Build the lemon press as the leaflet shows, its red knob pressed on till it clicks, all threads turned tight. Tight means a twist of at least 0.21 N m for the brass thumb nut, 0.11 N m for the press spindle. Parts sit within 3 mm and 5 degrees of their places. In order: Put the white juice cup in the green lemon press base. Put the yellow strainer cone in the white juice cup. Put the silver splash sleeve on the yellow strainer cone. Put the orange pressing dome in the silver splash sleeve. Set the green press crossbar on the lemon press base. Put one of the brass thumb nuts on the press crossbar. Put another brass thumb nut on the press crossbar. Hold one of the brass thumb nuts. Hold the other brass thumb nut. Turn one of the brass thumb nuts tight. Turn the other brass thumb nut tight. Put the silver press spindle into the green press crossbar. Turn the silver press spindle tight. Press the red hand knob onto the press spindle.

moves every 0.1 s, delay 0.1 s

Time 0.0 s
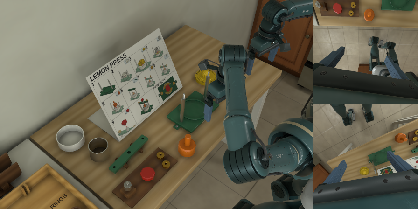C547 R591709488500600500421500438110e657667522 L552709436500600500579500561110e552673364

hold
B502502501
B506506505
B511513509
B517520513
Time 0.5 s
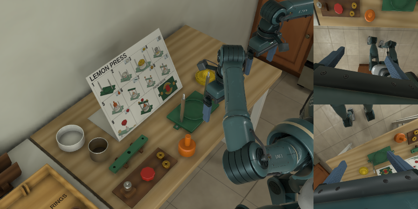C547 R589709488500600500422500438110e655667522 L551709436500600500579501561110e551673363

B522525517
B526529521
B528532523
B530535524
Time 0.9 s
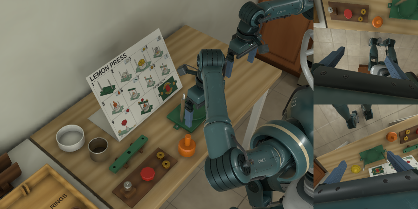C547 R573709486500600500425500434110e637667522 L537709431500600500576500565110e541673359

B531536524
B530535524
B528532523
B525529520
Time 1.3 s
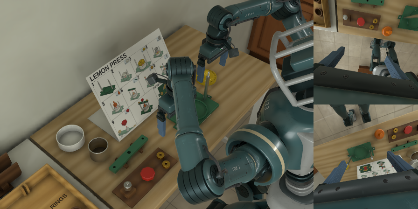C547 R548709480500600500430500429110e609667521 L516709423500600500571500571110e526673351

B522525517
B518520514
B513514510
B507508506
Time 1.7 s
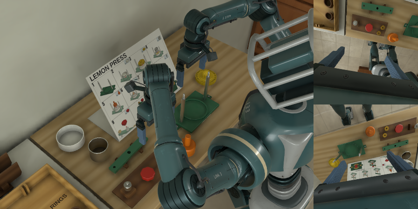C547 R529709474500600500434500425110e589667520 L500710415500600500566500575110e515673345

hold
hold
hold
hold
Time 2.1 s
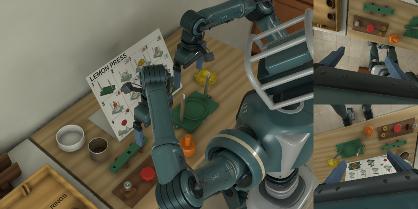C547 R527709474500600500435500424110e586667519 L500709415500600500566500575110e514673344

hold
hold
hold
R504507510500501500500 L496508490500497500500
R508516522 L492517479501494501500
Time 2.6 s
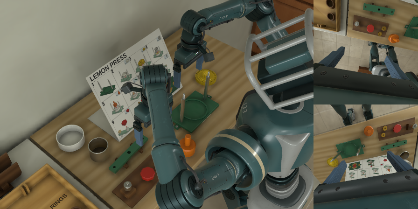C547 R527709474500600500435500424110e586667519 L499709415500600500566500575110e514673344

R511523531500502500500 L488524469501492501500e495544474
R513526536500502500488 L486527465501491501490e495554474
R512522531500502500500 L488524471501492501500e491555483
R509516523 L490519481500494501500e489546493
